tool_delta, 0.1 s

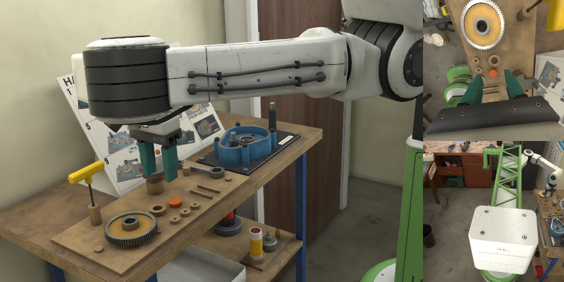R -133 416 856, 0 100 0, -80 0 60, 48. Base. Camera 1376, -3 38 92, 100 7 0

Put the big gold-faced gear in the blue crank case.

R555497505500500500500 B500500500
